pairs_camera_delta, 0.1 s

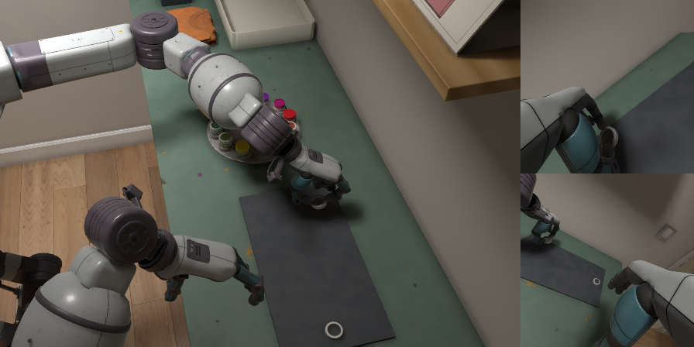R -84 206 971, 0 67 75, 100 -4 4, 119, tips 21 -14 152, 30 130 154, 6 130 155. L 138 64 1316, 3 67 75, -99 10 -6, 17, tips 25 -32 133, 26 -82 135, 9 -56 78. Base. Camera 1088, 0 -67 -74

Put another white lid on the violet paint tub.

R: position x=+0 y=+0 z=+0 rotation rx=-0.1 ry=+0.0 rz=+0.0 thumb thumb_x=+0 thumb_y=+0 thumb_z=+0 index index_x=+0 index_y=+0 index_z=+0 | L: position x=-14 y=-33 z=+30 rotation rx=+0.0 ry=-3.4 rz=-3.0 grip=-15 thumb thumb_x=+1 thumb_y=-10 thumb_z=-4 index index_x=+2 index_y=+10 index_z=-4 middle middle_x=+0 middle_y=+0 middle_z=+0 | base forward=+0 left=+0 turn_left=+0.0
